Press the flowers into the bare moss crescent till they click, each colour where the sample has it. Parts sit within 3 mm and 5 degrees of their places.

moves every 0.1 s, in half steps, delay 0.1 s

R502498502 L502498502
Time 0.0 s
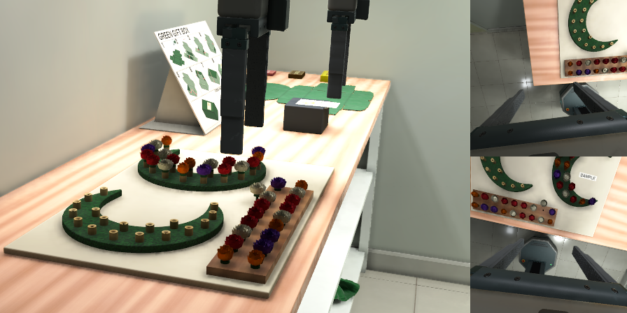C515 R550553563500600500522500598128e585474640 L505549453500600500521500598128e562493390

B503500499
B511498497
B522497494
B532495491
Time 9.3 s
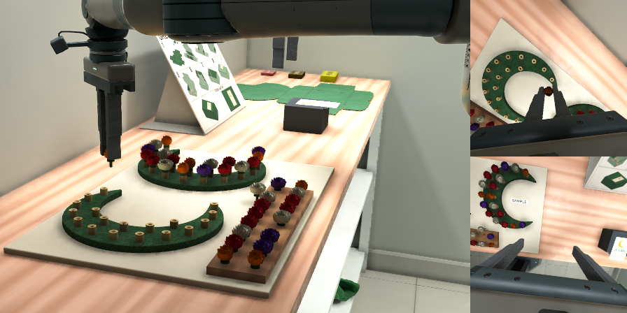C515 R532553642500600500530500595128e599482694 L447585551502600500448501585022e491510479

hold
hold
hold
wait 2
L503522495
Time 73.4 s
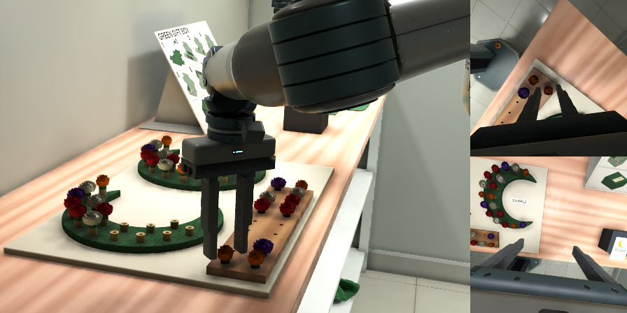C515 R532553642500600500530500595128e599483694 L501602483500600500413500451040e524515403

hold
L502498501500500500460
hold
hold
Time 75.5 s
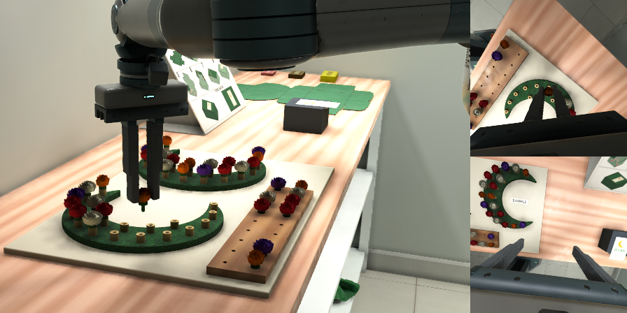C515 R532552642500600500530500595128e599482694 L467585497501600500414501449022e508509422

L456498515
L477498508500498502500
hold
hold
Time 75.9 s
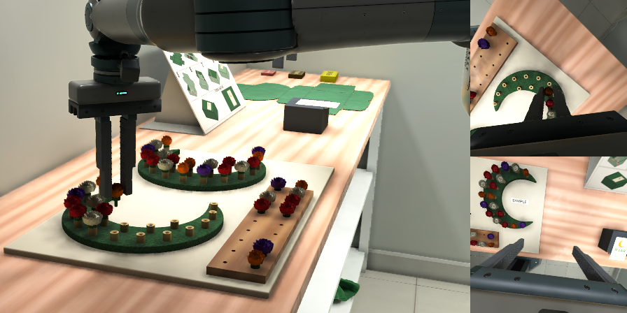C515 R532553642500600500530500595128e599483694 L458585500500600500415500448022e504508429

hold
L501524498
L501546498
L501558498
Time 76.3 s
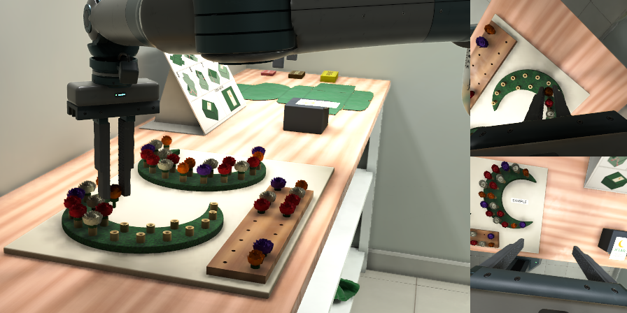C515 R532553642500600500530500595128e599482694 L458587500500600500415500447022e504509429

L500552500
L502544500
L502536500
L504532499
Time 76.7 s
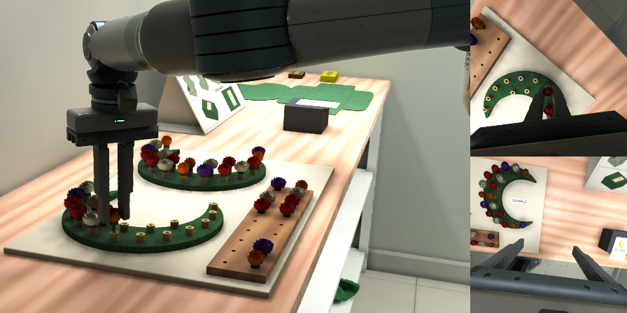C515 R532553642500600500530500595128e599483694 L457597500500600500415500447022e504513430

L502530500
L502522500
L502518500
L502508500
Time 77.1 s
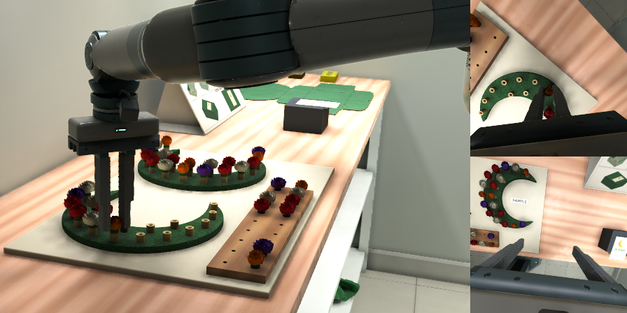C515 R533552642500600500530500595128e599482694 L458599500499600500415499447022e504515430

L501496498
L501494498
hold
hold
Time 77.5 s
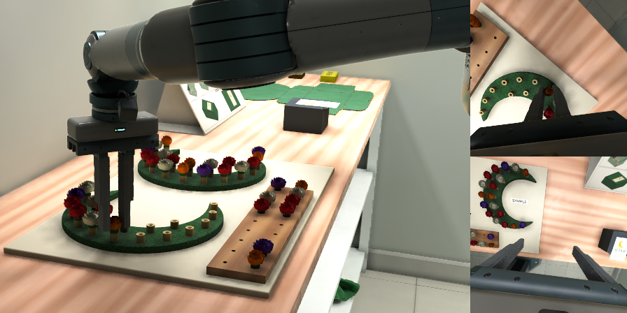C515 R532553642500600500530500595128e599483694 L457599500500600500415500447022e504515430

L502494500
hold
L502494500500500500518
hold
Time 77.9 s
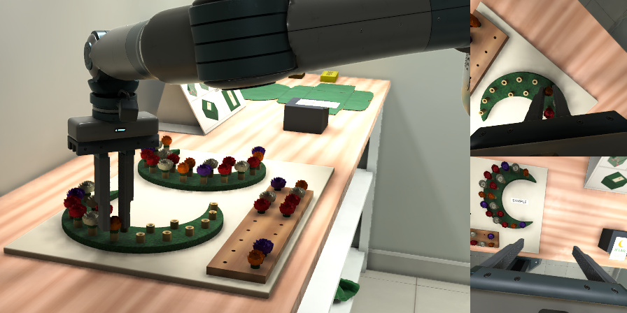C515 R532553642500600500530500595128e599483694 L457599500500600500415500447022e504515430

hold
hold
L502496500
L504482499
L510464498
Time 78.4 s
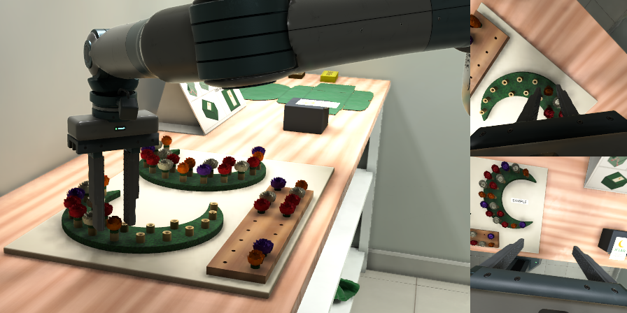C515 R532553642500600500530500595128e599482694 L457598500500600500415500447040e504515430

L532452488500502500500
L560454478500506500500
L589468467500508498500e531478444
L604482461500508498500
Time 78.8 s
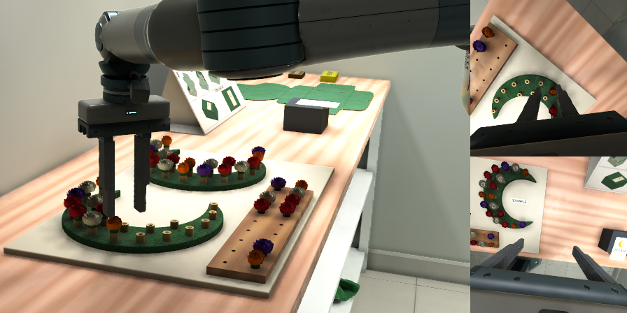C515 R532553642500600500530500595128e599482694 L464591498499600500414499449040e506512426

L613492457500508498500
L615498458500508498500
L617500457500510498500
L617500457500510498500
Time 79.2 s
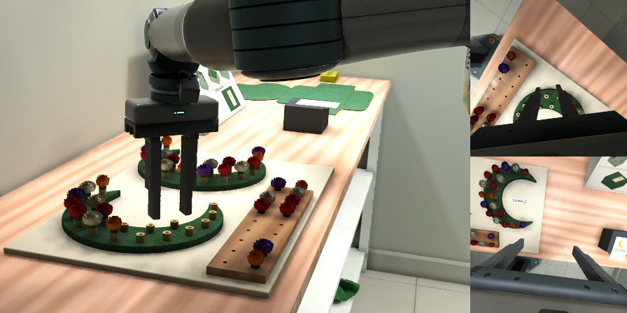C515 R532553642500600500530500595128e599483694 L482590491499600500412499453040e514510414

L617500457500510498500
L613500458500508498500
L604506463500508498500e547496451
L589514467500508498500
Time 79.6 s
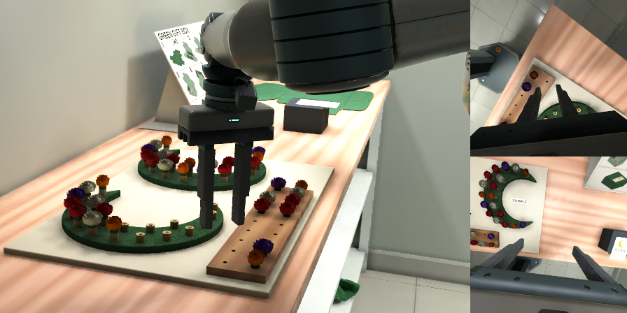C515 R532553642500600500530500595128e599483694 L502590484499600500409499458040e523511404

L562522478500508498500
L538526486
L519520495502504500500
hold
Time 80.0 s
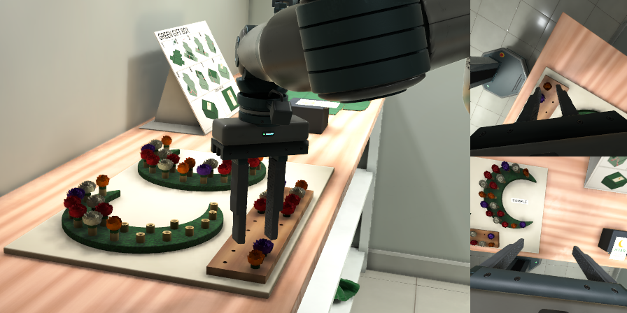C515 R532553642500600500530500595128e599482694 L512594480500600500407500462040e529511399

hold
hold
L502516500
L500534500
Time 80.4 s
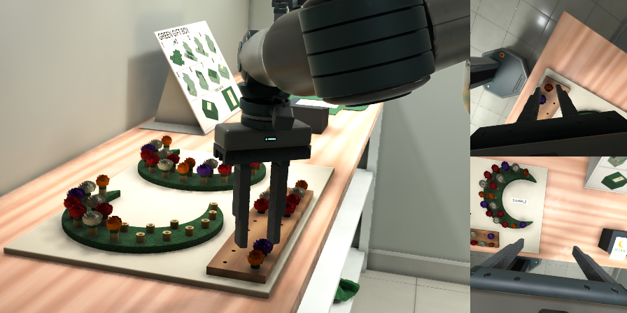C515 R532553642500600500530500595128e599482694 L512595480500600500407500463040e530511398

L500542500
L502536500
L502522500
hold
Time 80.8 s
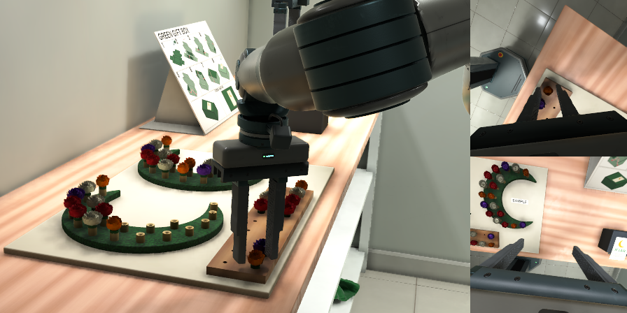C515 R532553642500600500530500595128e599482694 L512601480500600500407500463040e529514399

hold
L502498501500500500460
hold
hold
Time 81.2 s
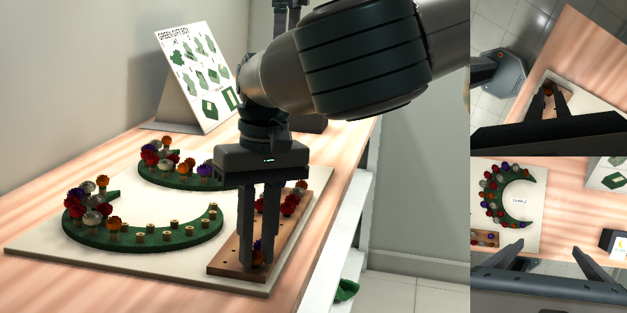C515 R532553642500600500530500595128e599482694 L512602480500600500407500463022e529515399

hold
L502494500
L502482500
L502464500
L502446500
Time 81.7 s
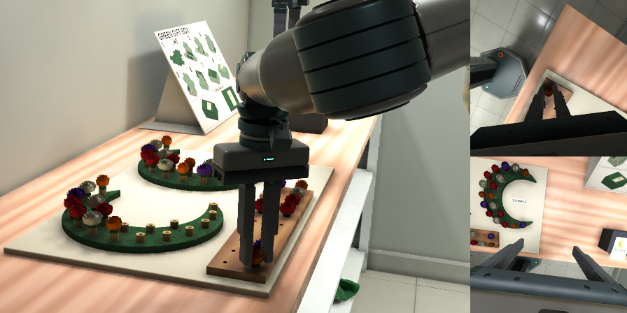C515 R532553642500600500530500595128e599482694 L512602480500600500407500463021e529514399

L499436502
L480432511
L458438523e468472527
L430452541
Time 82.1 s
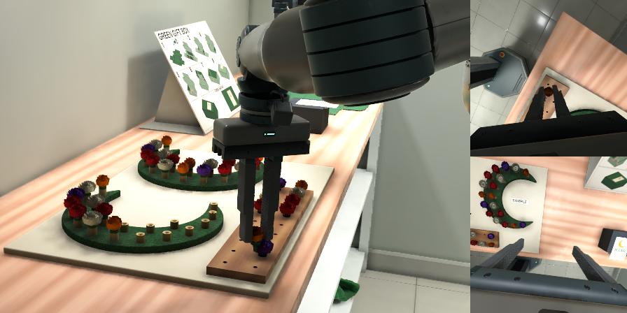C515 R532553642500600500530500595128e599482694 L512592480500600501407500463021e530511398

L410470552
L398486559
L392494561
L392496561
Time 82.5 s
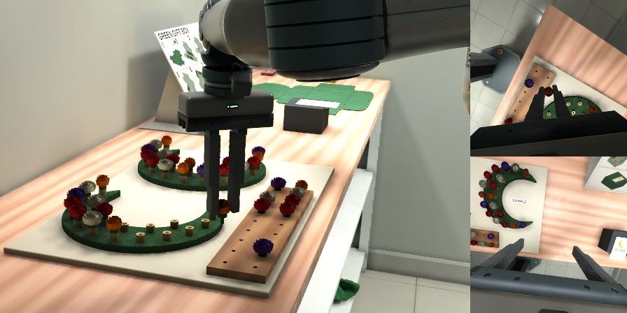C515 R532553642500600500530500595128e599483694 L497586488501600500407501463021e520508407

L392496561
L394498560e440498588
L394498560
L405498555
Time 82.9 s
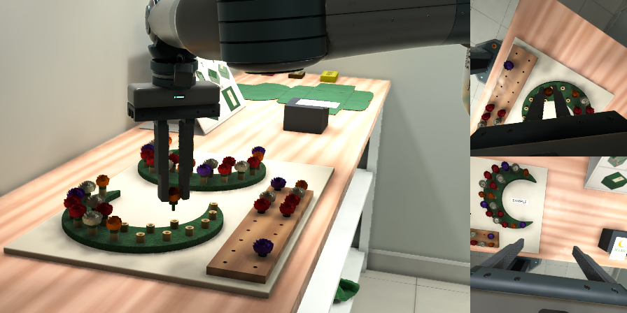C515 R532553642500600500530500595128e599482694 L478585499501600500407501463021e509509420

L419500546
L441500534
L458498523
L478498512
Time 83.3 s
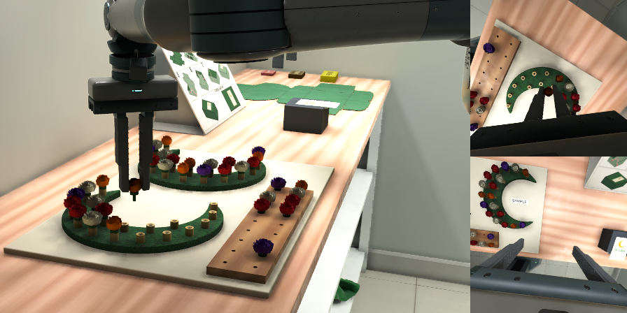C515 R532553642500600500530500595128e599482694 L463585508501600500407501463021e502509432

L491498504
hold
hold
hold
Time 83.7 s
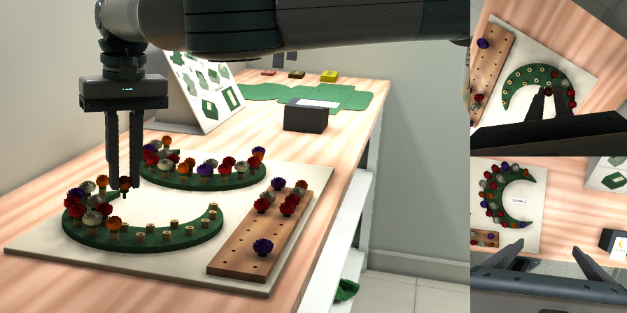C515 R532553642500600500530500595128e599482694 L460585509500600500407500463021e501509435

L502522500
L502544500
L502558500
L501554498
L501544498
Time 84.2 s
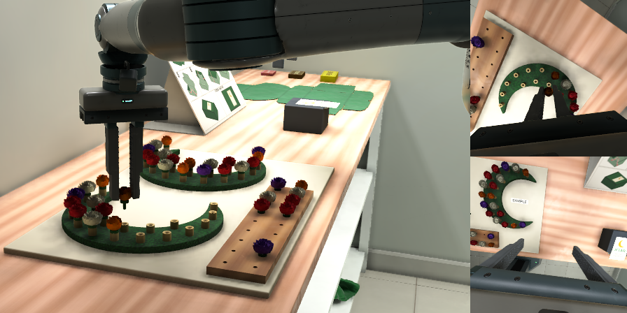C515 R532553642500600500530500595128e599482694 L460591510500600500407500463021e501512436

L502536500
L502532500
L502528500
L502522500
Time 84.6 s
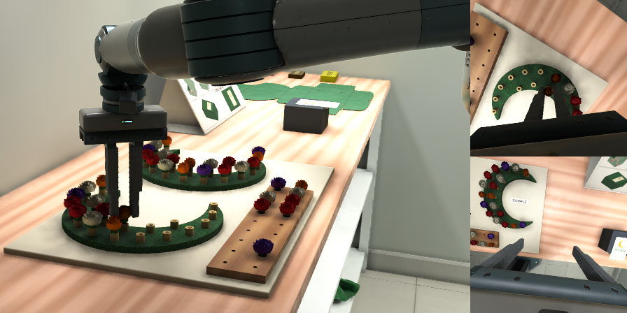C515 R532553642500600500530500595128e599482694 L460599509500600500407500463021e501516436

hold
L502506500
L501496498
L502494500
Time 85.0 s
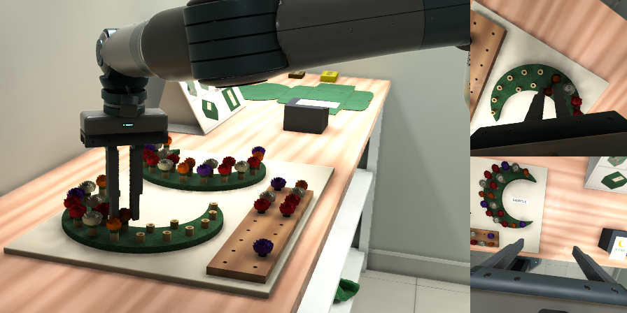C515 R533552642500600500530500595128e599482694 L460599509500600501407500463021e501516436

hold
hold
L502494500
hold
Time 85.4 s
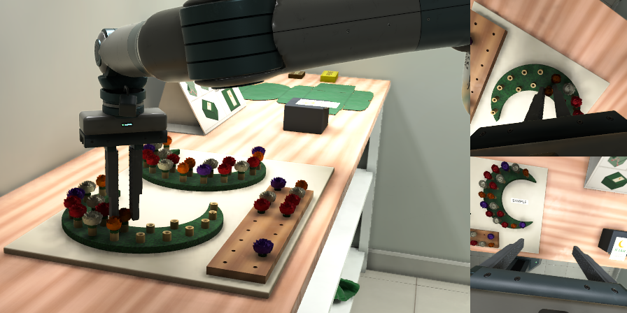C515 R532553642500600500530500595128e599482694 L460599509500600500407500463021e501516436

L502494500500500500519
hold
hold
hold
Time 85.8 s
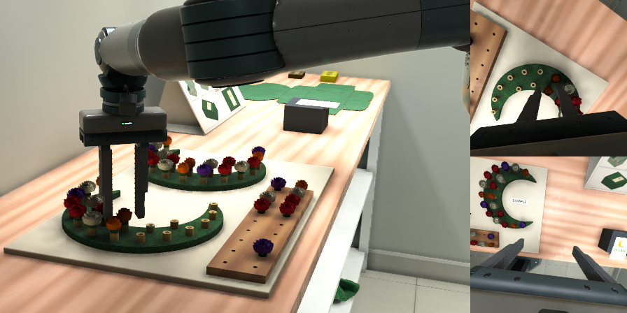C515 R532553642500600500530500595128e599482694 L460598509500600500407500463040e501516436

L502496500
L504480499
L509464496500502500500e498478499
L532454488500512500500
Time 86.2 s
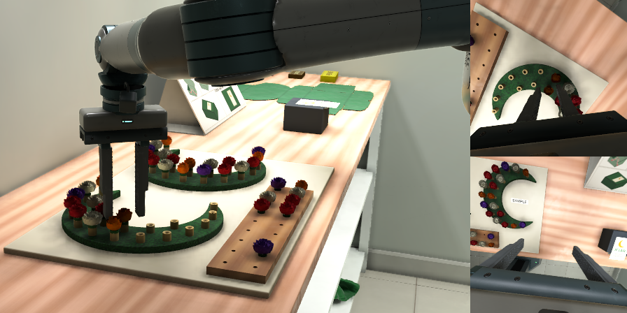C515 R532553642500600500530500595128e599482694 L460597509500600500407500463040e501515436

L560454478498524500500
L589466469500534500500
L605480465500540500500
L614494460500542500500
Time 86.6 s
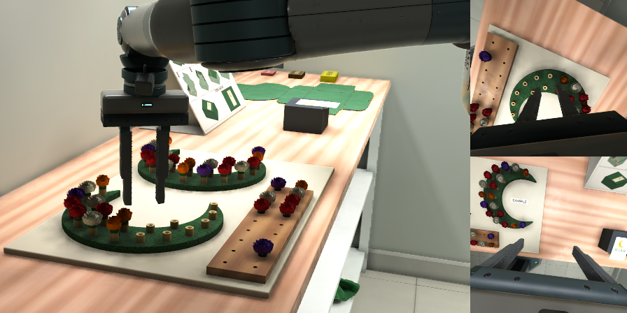C515 R532553642500600500530500595128e599482694 L470590506500600500403500477040e504511430

L618498459500544498500
L618500459500544498500e537494443
L618500461500544498500
L618500461500544498500
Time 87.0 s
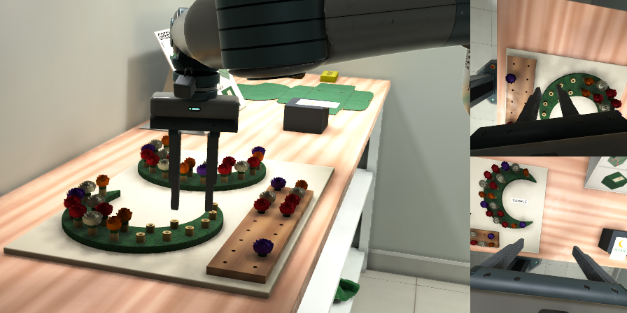C515 R532553642500600500530500595128e599483694 L490590499499600500400499503040e511510419

L616500462500544498500
L606506464500542498500
L589514469500542498500
L562522478500536498500
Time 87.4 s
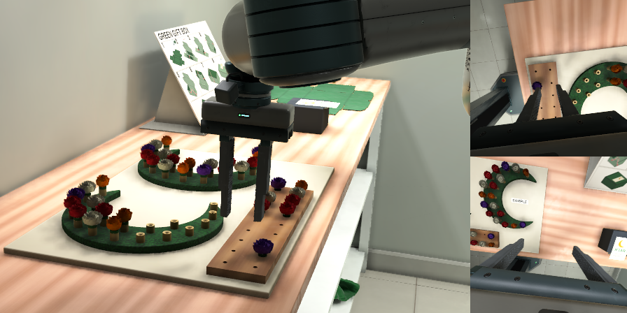C515 R532552642500600500530500595128e599483694 L509590493499600500404499528040e517510410

L538526488500530498500
L519520495500520498500
L508510498
hold
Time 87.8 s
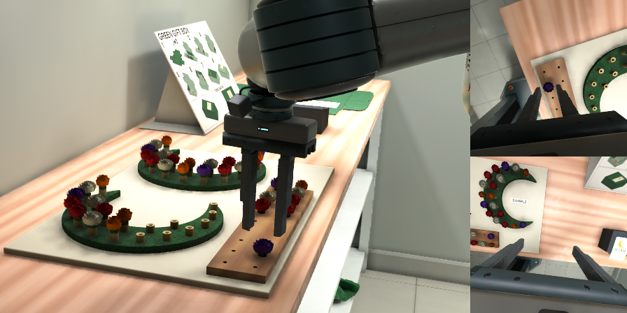C515 R532553642500600500530500595128e599483694 L515594491500600500410500543040e520513407

hold
hold
L502518500
L502536500
L502544500e496518507
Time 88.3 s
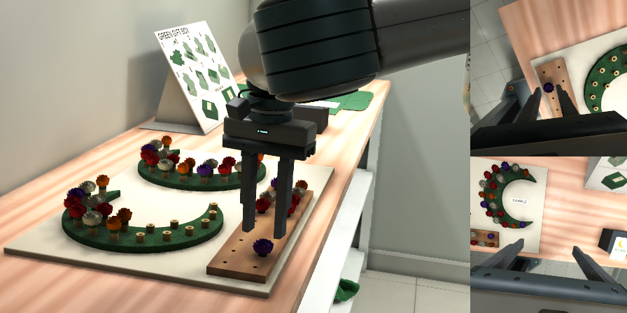C515 R532553642500600500530500595128e599483694 L515596491500600500411500545040e520513407

L502536500e496512507
L502520500
hold
hold
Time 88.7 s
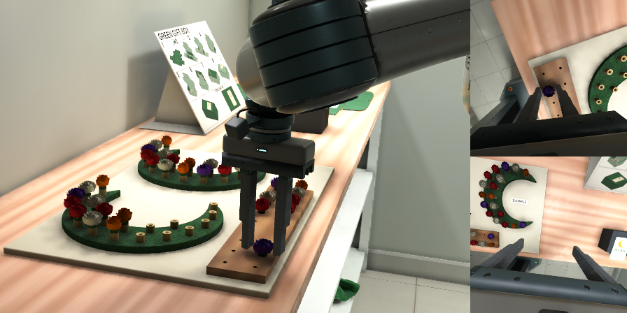C515 R532553642500600500530500595128e599482694 L516602490500600500410500545040e520516408

L502498500500500502460
hold
hold
hold
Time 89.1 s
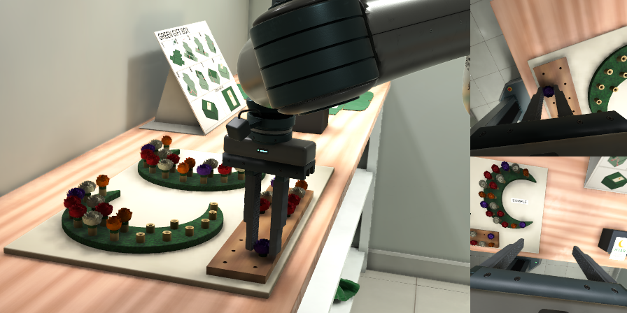C515 R532553642500600500530500595128e599482694 L516602490500600500410500545027e520516408

L502496500
L502482500
L502464500
L502446500
L498436500
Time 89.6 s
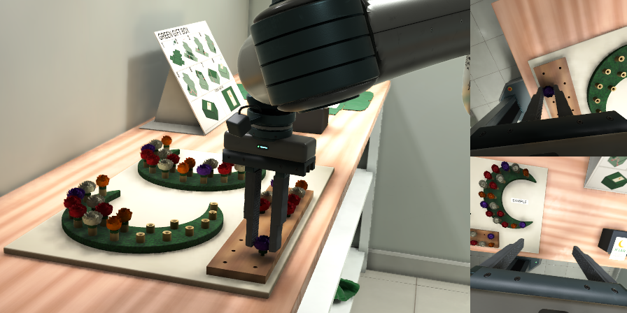C515 R532553642500600500530500595128e599482694 L515600490500600500410500545027e520515407

L478432504500508498500
L455438510500518498500
L422452516500526500500
L400470520500530500500e470478535
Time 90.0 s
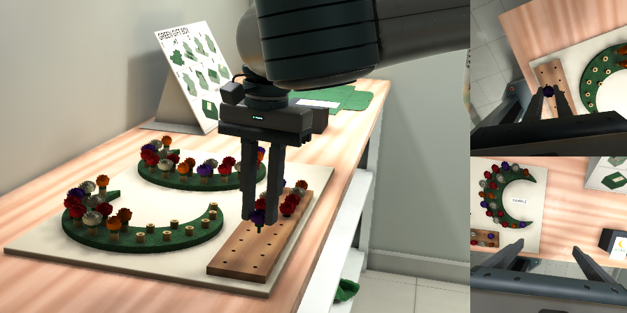C515 R532553642500600500530500595128e599482694 L512589491500600500412500548027e520510407

L386486521500530500500e466484538
L379494521500530502500e464490544
L379498521500528502500e462496551
L381496520500528502500
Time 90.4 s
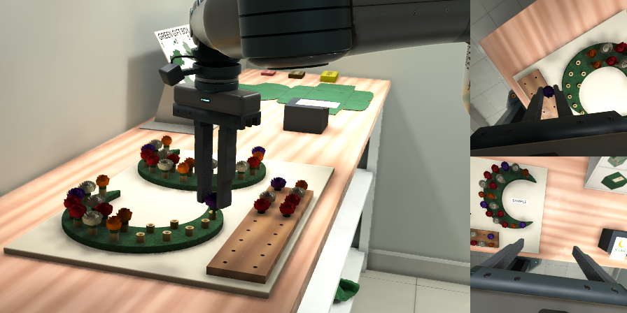C515 R532553642500600500530500595128e599483694 L493586495501600500422501563027e515507413

L393498519500528502500
L409498517501528504500
L433498513499526504500
L453498508499520504500
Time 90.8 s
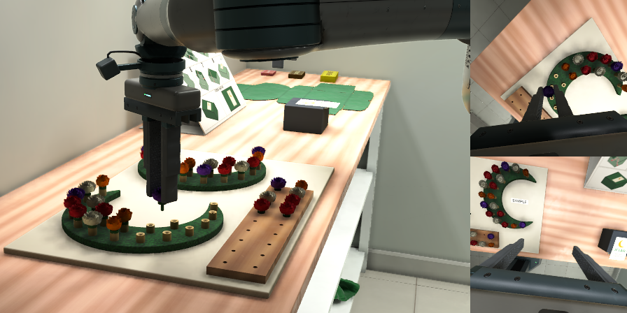C515 R532553642500600500530500595128e599482694 L474585498501600500434501575027e509507421

L474498505500512502500
hold
L500498500500502500500
hold
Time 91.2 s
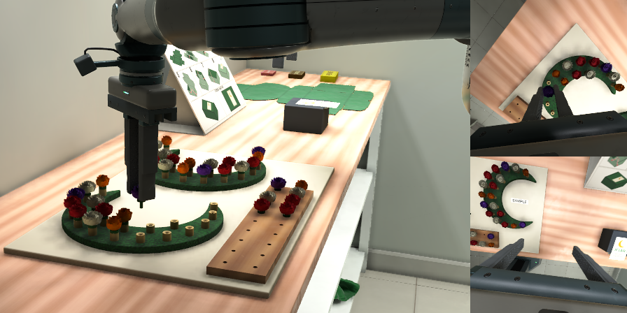C515 R532553642500600500530500595128e599482694 L468585499500600500441500581027e507507424

hold
L502524500
L502546500
L501560498
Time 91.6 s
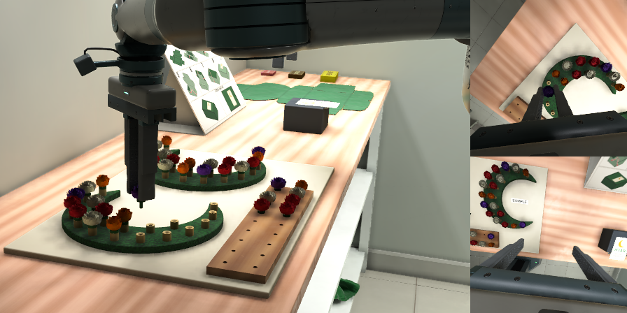C515 R532553642500600500530500595128e599482694 L468586499500600500442500581027e507507424

L502554500
L502542500
L502536500
L502532500
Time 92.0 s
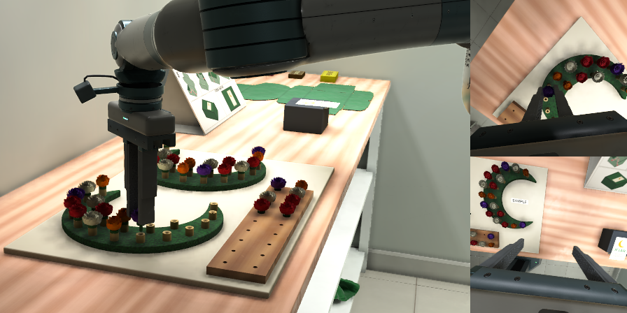C515 R532553642500600500530500595128e599482694 L468596499500600500442500581027e507512425

L504530499e496508507
L502522500e496506507
hold
L504508499
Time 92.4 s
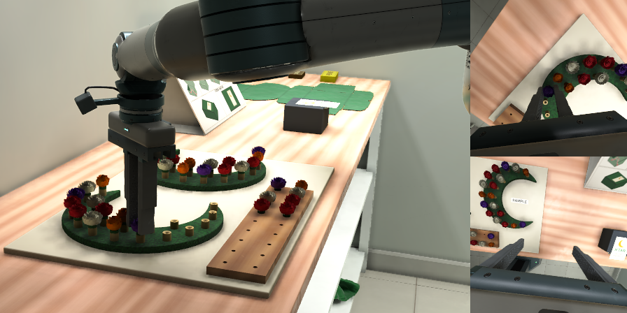C515 R533553642500600500530500595128e599483694 L468599499500600500442500581027e506513426

L504498499
L504494499
hold
hold
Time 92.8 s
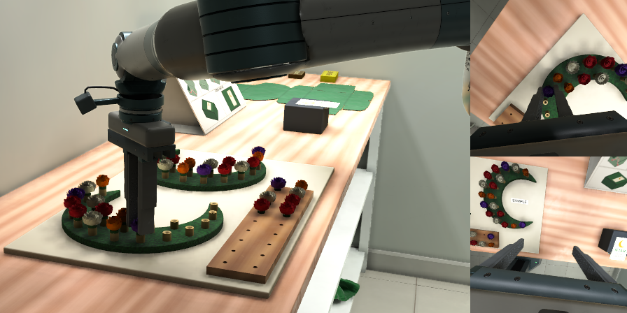C515 R532553642500600500530500595128e599483694 L468599499500600500442500581027e506513426

hold
hold
L502494500
hold
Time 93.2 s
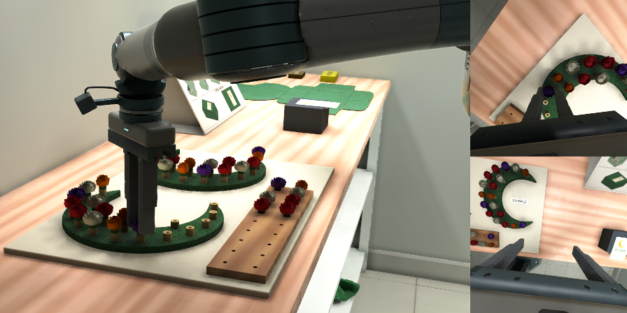C515 R532553642500600500530500595128e599483694 L468599499500600500442500581027e506513426

L500494500500500502513
hold
hold
hold
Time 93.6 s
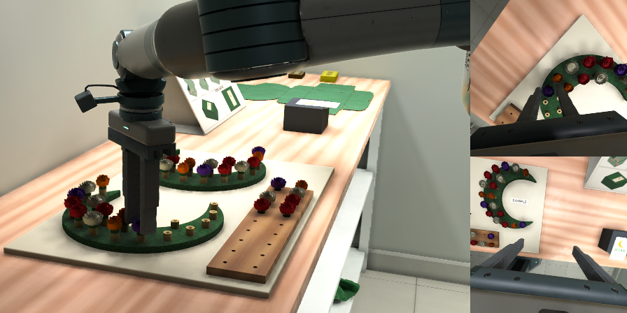C515 R532552642500600500530500595128e599483694 L468598499500600500442500581040e506512425

L502498500
L504482499
L509464504
L526452522500502500500
L550454543
